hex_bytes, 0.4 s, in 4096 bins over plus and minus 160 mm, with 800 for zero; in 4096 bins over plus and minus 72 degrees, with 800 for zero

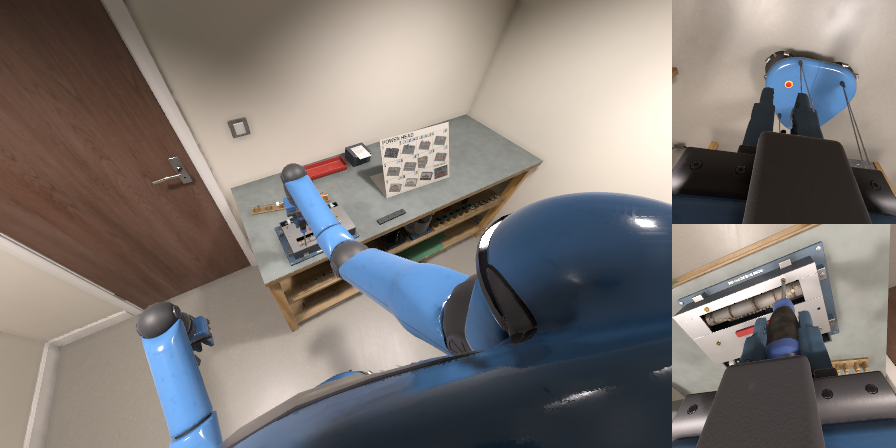R -127 708 563, 0 100 0, -95 0 -30, 30. L -378 759 160, 0 100 1, 89 0 45, 22. Base. Head -27 52. Camera 1763, 0 79 62, 100 0 0

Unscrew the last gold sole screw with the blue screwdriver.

7FC8087BF8037F67F9FFB800800800800800800C4B800800800800800
